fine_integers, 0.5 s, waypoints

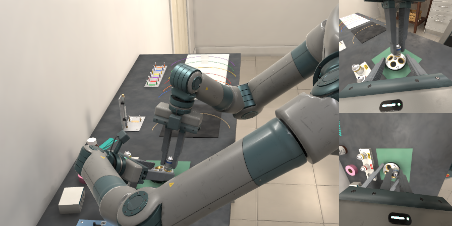R 539 -13 898, 20 15 -97, -98 -2 -21, 22. L 563 6 874, -39 -75 -53, -89 46 0, 75. Base. Camera 85 1085 1650, 33 -83 -45, -94 -34 -7
53931,-1312,89770,-20758,20048,-582,2219,56321,643,87388,11485,-18770,6318,7456,0,0,0

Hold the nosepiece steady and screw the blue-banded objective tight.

53946,-1273,89787,-23972,16150,-1244,3719,56280,687,87379,11456,-18802,6319,6749,11,-9,-1
